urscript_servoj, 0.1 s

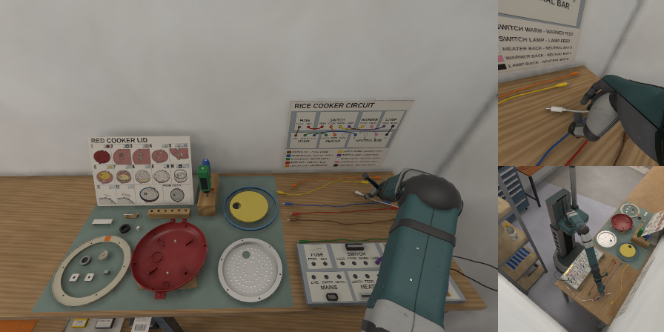R joints 24 60 76 0 38, 741 -271 49, 34 25 -91, 60 -80 0, 12, tips 18 28 107, 17 66 108, 6 43 75. Torso joints 645. Base. Camera 24 182 805, 74 8 -66, 10 -99 0
servoj([0.4228, 1.0553, 1.3300, -0.0048, 0.6561])
rq_move(224)
set_thumb([0.018, 0.028, 0.107])
set_index([0.017, 0.066, 0.108])
set_middle([0.006, 0.043, 0.075])
set_torso([0.645])
set_base([0.000, 0.000, 0.0000])

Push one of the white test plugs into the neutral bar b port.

servoj([0.4220, 1.0578, 1.3216, 0.0067, 0.6445])
rq_move(222)
set_thumb([0.017, 0.028, 0.107])
set_base([0.000, 0.000, -0.0002])
